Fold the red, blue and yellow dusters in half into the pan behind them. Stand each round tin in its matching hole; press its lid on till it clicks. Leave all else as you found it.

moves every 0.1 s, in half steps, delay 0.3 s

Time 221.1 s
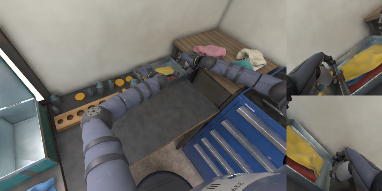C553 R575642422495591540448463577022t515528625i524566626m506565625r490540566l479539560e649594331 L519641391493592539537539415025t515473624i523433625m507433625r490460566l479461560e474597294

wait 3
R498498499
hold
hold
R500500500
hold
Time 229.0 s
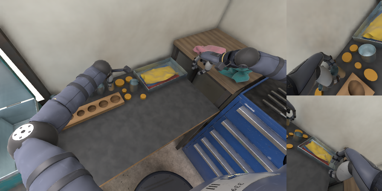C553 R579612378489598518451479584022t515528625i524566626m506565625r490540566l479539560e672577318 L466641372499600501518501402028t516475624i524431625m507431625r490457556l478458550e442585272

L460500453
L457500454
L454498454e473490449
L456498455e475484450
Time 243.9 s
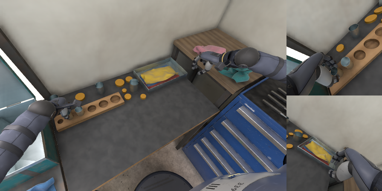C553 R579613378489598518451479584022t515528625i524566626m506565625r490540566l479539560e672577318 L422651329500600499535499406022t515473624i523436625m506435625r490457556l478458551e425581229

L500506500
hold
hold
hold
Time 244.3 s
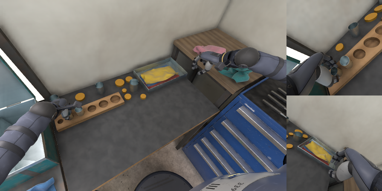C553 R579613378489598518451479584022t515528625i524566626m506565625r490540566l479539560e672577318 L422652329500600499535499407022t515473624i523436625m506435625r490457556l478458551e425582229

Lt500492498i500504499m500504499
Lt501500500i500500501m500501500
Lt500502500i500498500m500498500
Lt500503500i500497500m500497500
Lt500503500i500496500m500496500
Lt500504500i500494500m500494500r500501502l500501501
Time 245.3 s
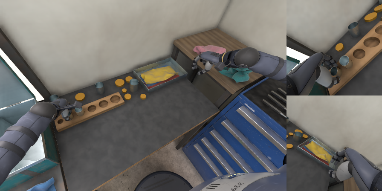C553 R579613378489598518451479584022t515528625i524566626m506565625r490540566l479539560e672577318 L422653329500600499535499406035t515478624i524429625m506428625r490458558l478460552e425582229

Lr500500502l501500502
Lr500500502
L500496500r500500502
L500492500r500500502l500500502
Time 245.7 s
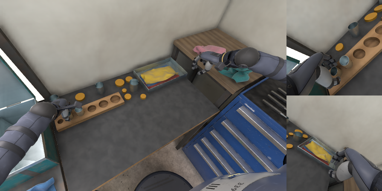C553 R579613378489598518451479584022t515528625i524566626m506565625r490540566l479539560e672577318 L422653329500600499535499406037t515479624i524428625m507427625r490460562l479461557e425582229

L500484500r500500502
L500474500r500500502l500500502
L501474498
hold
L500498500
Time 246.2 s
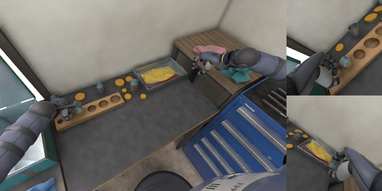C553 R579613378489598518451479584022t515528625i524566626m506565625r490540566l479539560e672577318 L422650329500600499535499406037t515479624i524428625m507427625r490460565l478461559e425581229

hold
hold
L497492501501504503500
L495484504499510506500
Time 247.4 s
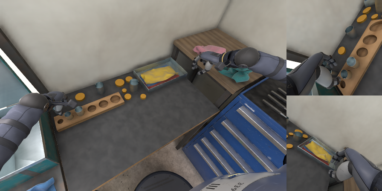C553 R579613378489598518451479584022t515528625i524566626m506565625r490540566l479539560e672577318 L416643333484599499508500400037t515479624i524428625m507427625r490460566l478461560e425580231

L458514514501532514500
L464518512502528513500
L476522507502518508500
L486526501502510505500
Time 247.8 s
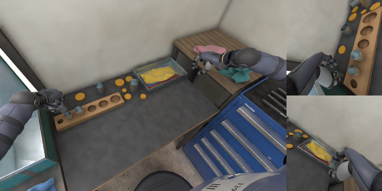C553 R579613378489598518451479584022t515528625i524566626m506565625r490540566l479539560e672577318 L408645336474597504483500401037t515479624i524428625m507427625r490460566l478461560e426580235

L493528501
L497530501500500500500
L500524500
L500516500
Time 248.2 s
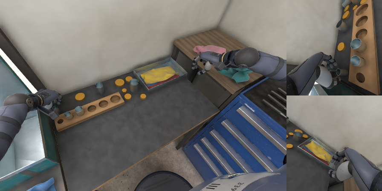C553 R579613378489598518451479584022t515528625i524566626m506565625r490540566l479539560e672577318 L403651338470595509472500404037t515479624i524428625m507427625r490460566l478461560e427583237

L500506500
hold
hold
Lt500495500i500505500m500505500
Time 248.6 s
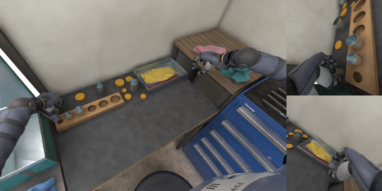C553 R579613378489598518451479584022t515528625i524566626m506565625r490540566l479539560e672577318 L403654338470595509472500404037t515479624i524428625m507427625r490460566l478461560e427585238

hold
Li500505500m500505500
Lt500496500i500505500m500505500
Li500505500m500505500
Lt500497500i500505500m500505500
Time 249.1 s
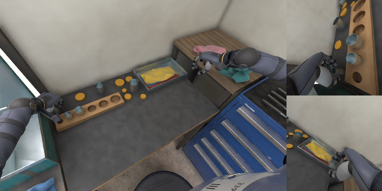C553 R579613378489598518451479584022t515528625i524566626m506565625r490540566l479539560e672577318 L403654338470595509472500404028t515475624i524432625m507432625r490460566l478461560e427585238

Lt500496500i500505500m500505500
Lt500496500i500505500m500506500
Lt500499500i500501500m500501500
Lt500493498i499503499m500503498r500500499l500500499
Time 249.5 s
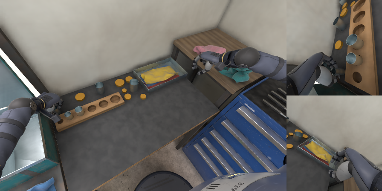C553 R579613378489598518451479584022t515528625i524566626m506565625r490540566l479539560e672577318 L403654338470595509472500404020t515472624i524438626m507437626r490460566l478461560e427585238

Lt501485496i499505498m499506497r500500497l501500497
Lt502482494i498508497m499508496
Lr500500497l501499497
Lt501483495i498510497m500510496r500500497l501499497
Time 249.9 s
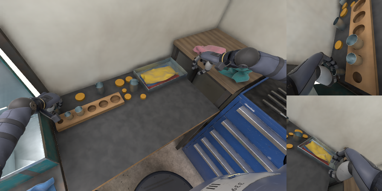C553 R579613378489598518451479584022t515528625i524566626m506565625r490540566l479539560e672577318 L403654338470595509472500404018t515471624i524439626m507438626r490460565l478461559e427585238

Li499510497
L500500500r500500497l500500498
Ll500500498
Lm499509496r500499497l500500498
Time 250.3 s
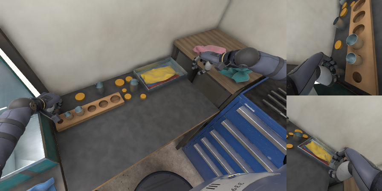C553 R579613378489598518451479584022t515528625i524566626m506565625r490540566l479539560e672577318 L403654338470595509472500404016t516470624i523439626m506439625r490460561l479460555e427585238

hold
L500498500r500499498l500499498
L500494500
L502484501
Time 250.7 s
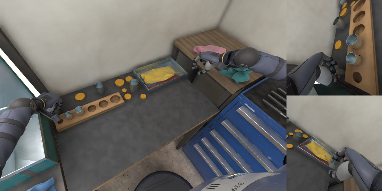C553 R579613378489598518451479584022t515528625i524566626m506565625r490540566l479539560e672577318 L403654338470595509472500404016t515470624i524440625m506439625r490459558l479460553e427585238

L502476501r499499499l500499499
L504470497500498500500
L508468493499492497500
L514470487498484495500
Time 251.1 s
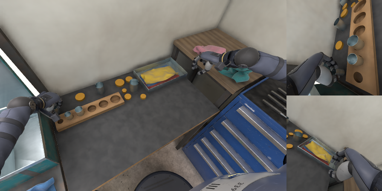C553 R579613378489598518451479584022t515528625i524566626m506565625r490540566l479539560e672577318 L403652338470595509472500404016t515470624i524440625m506439625r490458557l478459551e427584237

L519474478498476492500
L521482470498472492500
L519490469498472495500e495482472
L520498468499474497500
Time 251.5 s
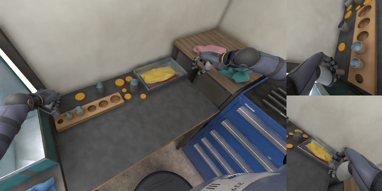C553 R579613378489598518451479584022t515528625i524566626m506565625r490540566l479539560e672577318 L406645335473596504483500401016t515470624i524440625m506439625r490458556l478458551e426581233

L519502465498474499500
L517506466500478500500
L513506475500486500500
L509508484
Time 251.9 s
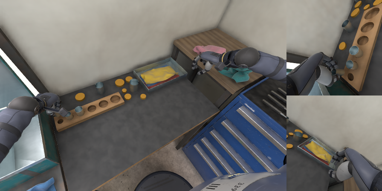C553 R579613378489598518451479584022t515528625i524566626m506565625r490540566l479539560e672577318 L410644328475597498503499400016t515470624i524440625m506439625r490458556l478458551e425578227

L505510491
L502510496
L501504498
hold
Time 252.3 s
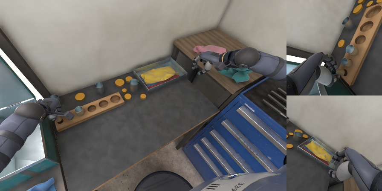C553 R579613378489598518451479584022t515528625i524566626m506565625r490540566l479539560e672577318 L412646324475597497509499400016t515470624i524440625m506439625r490458556l478458551e425578224

hold
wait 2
Lt500483495m500508497r500499500
L502502501503500499500
L502504501
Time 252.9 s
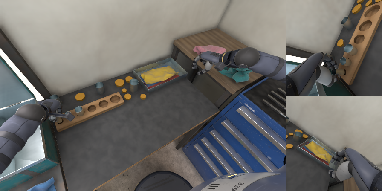C553 R579613378489598518451479584022t515528625i524566626m506565625r490540566l479539560e672577318 L412647323475597497509499400016t515470624i524440625m506439625r490458556l478458551e425578224

L500506500
L500508500
L500510500
L501512498
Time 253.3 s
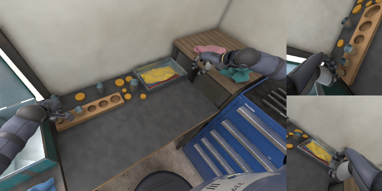C553 R579613378489598518451479584022t515528625i524566626m506565625r490540566l479539560e672577318 L412647324475597498509500400016t514470624i524440625m506439626r490457556l478458551e425578224

L501512498
L500510500
L500510500
L500510500
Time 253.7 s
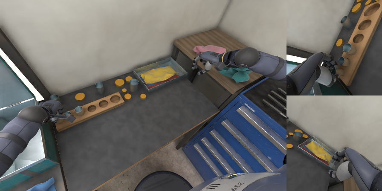C553 R579613378489598518451479584022t515528625i524566626m506565625r490540566l479539560e672577318 L412650323475597498509500400016t514470624i524440625m506439626r490457556l478458551e425579224

L500510500
L500508500
L500508500
hold
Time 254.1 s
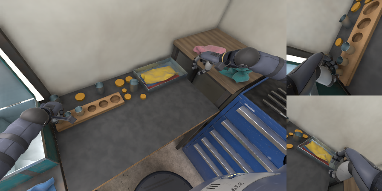C553 R579613378489598518451479584022t515528625i524566626m506565625r490540566l479539560e672577318 L412652323475597498509500400016t514470624i524440625m506439626r490457556l478458551e425580224

hold
hold
Lt501487497i498507498m500507497
Lt500496499i499502499m500502499
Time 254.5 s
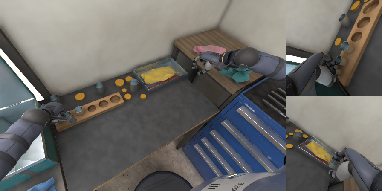C553 R580613378489598518451479584022t515528625i524566626m506565625r490540566l479539560e672577318 L412653324475597498509500400016t514470624i524440625m506439626r490457556l478458551e425580225

Lt500501500i500499500m500499500
Lt500502500i501498500m500498500
Lt500503500i500497500m500497500
Lt500504500i500496500m500496500
Lt501507500i500491500m500491500r500502503l500502504
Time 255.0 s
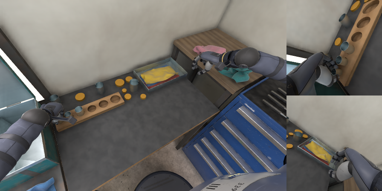C553 R580613378489598518451479584022t515528625i524566626m506565625r490540566l479539560e672577318 L412653324475597498509500400019t514472624i524438626m506437626r490457556l478458551e425580225

Lt501503500m500493500r500503504l500501503
Li500495500r500501505l501502506
Lr500501503l501501503
Lr500500502l500500502
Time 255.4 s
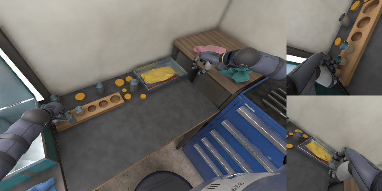C553 R579613378489598518451479584022t515528625i524566626m506565625r490540566l479539560e672577318 L412653323475597498509500400033t515478624i524431625m506430626r490459559l478460553e425580225

Lr500500502l500500502
Lr500500502
L500494500r500500502
L502486501r500500502l500500502
L502476501r500500502
L501470498r500500502l501500501
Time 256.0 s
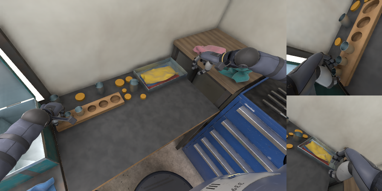C553 R579613378489598518451479584022t515528625i524566626m506565625r490540566l479539560e672577318 L412653324475597498509500400033t515477624i524429625m506429626r490460563l478461558e425580225

L500478500
L500492500
hold
hold
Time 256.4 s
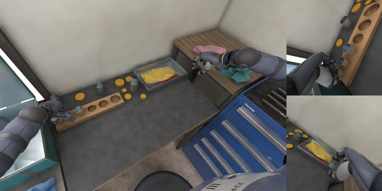C553 R579613378489598518451479584022t515528625i524566626m506565625r490540566l479539560e672577318 L412648324475597498509500400033t515477624i524429625m506429626r490460566l479461559e425578224

L500486509501504503500t500508500i500492500m500492500
L497474521499508506500t500510500i500490500m500490500
L492472535499514513500t500509500
L488478546499518518500
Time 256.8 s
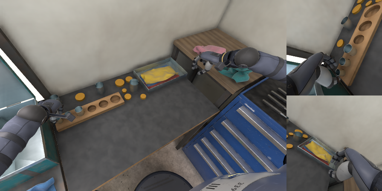C553 R579613378489598518451479584022t515528625i524566626m506565625r490540566l479539560e672577318 L412646325474596499507501400041t515481624i524425626m506425626r490460566l479461559e425578224

L485486549499520518500e502496542
L484494546500520516500
L481498542502518517500
L480500541502516517500
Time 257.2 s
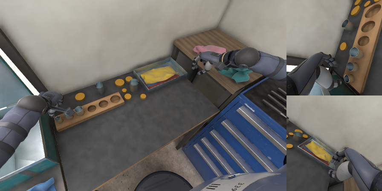C553 R579613378489598518451479584022t515528625i524566626m506565625r490540566l479539560e672577318 L410642333464593501496500400053t515487624i524419625m506419626r490460566l479461559e425578231

L480502541503516515500
L480502541504516514500
L477506538502516513500
L475512534503514511500
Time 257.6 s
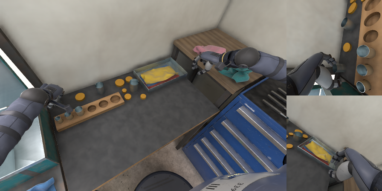C553 R579612378489598518451479584022t515528625i524566626m506565625r490540566l479539560e672578318 L404642344453588509481500402053t515487624i524419625m506419626r490460566l479461559e426579239

L477522526503510506500
L481532517503506504500
L487536507
L493534501
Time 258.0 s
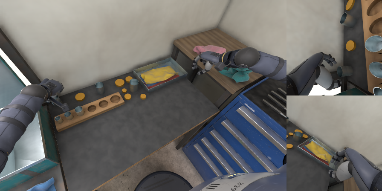C553 R579613378489598518451479584022t515528625i524566626m506565625r490540566l479539560e672578318 L400644351448584514473500404053t515487624i524419625m506419626r490460566l479461559e428581245

L498526499
L500516500
L500508500
hold
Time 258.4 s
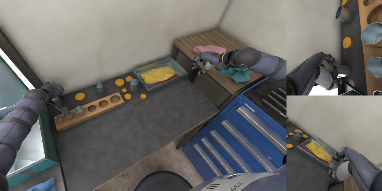C553 R579613378489598518451479584022t515528625i524566626m506565625r490540566l479539560e672578318 L398652352448584516472500404053t515487624i524419625m506419626r490460566l479461559e429585248

hold
Lt500495500i500504500m500505500
Lt500494500i500505500
Lt500494500i500505500m500506500
Lt500496500i500505500m500506500
